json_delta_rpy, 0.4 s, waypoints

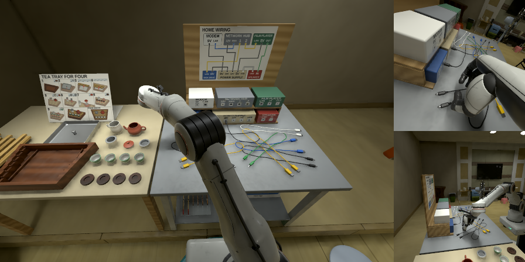R 718 196 67, 30 -5 -95, -14 -99 1, 12, tips 24 43 155, 25 91 157, 9 62 105, -14 57 94, -30 55 84. Base. Head -2 42. Camera 26 155 651, 74 -3 -67, -3 -100 0

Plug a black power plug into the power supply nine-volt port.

{"arm": {"position": {"x": 4.5, "y": 6.6, "z": -19.5}, "rotation": {"roll": 0.5, "pitch": -0.4, "yaw": 0.8}, "thumb": {"thumb_x": 0.6, "thumb_y": 0.8, "thumb_z": 0.2}, "index": {"index_x": 0.0, "index_y": -0.1, "index_z": -0.1}, "middle": {"middle_x": 0.0, "middle_y": 0.1, "middle_z": 0.2}, "ring": {"ring_x": 0.0, "ring_y": 0.1, "ring_z": -0.8}, "little": {"little_x": 0.3, "little_y": -0.1, "little_z": 0.0}}}
